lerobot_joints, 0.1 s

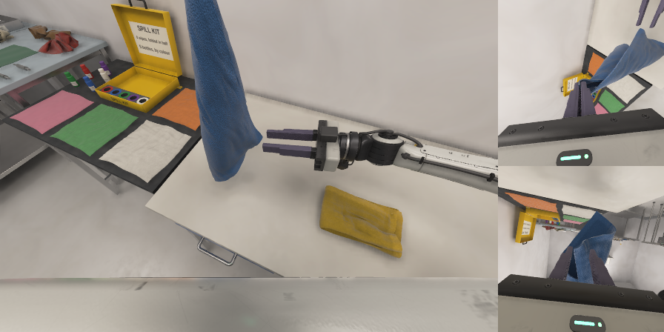R joints 64 60 -89 106 -6 26 -109, 475 -55 1002, 26 95 -17, -96 27 0, 40. L joints 144 14 -88 91 92 -102 -13, 468 53 1378, 76 17 -63, -64 0 -77, 3. Torso joints 392. Base. Head 0 54. Camera 143 0 1351, 58 0 -81, 0 -100 0
{"right_j1.pos": 64.2, "right_j2.pos": 60.3, "right_j3.pos": -89.5, "right_j4.pos": 105.9, "right_j5.pos": -6.0, "right_j6.pos": 26.5, "right_j7.pos": -109.1, "right_grip.pos": 31, "left_j1.pos": 144.1, "left_j2.pos": 13.8, "left_j3.pos": -88.2, "left_j4.pos": 90.5, "left_j5.pos": 91.6, "left_j6.pos": -102.4, "left_j7.pos": -13.4, "left_grip.pos": 2, "t1.pos": 392.2, "forward.pos": 0.0, "left.pos": 0.0, "turn_left.pos": 0.0, "pan.pos": -0.1, "tilt.pos": 54.4}

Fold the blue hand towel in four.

{"right_j1.pos": 64.2, "right_j2.pos": 60.3, "right_j3.pos": -89.5, "right_j4.pos": 105.9, "right_j5.pos": -6.0, "right_j6.pos": 26.5, "right_j7.pos": -109.1, "right_grip.pos": 31, "left_j1.pos": 144.2, "left_j2.pos": 13.9, "left_j3.pos": -88.2, "left_j4.pos": 90.6, "left_j5.pos": 91.6, "left_j6.pos": -102.4, "left_j7.pos": -13.3, "left_grip.pos": 0, "t1.pos": 392.2, "forward.pos": -0.3, "left.pos": 0.0, "turn_left.pos": 0.0, "pan.pos": 0.1, "tilt.pos": 54.4}
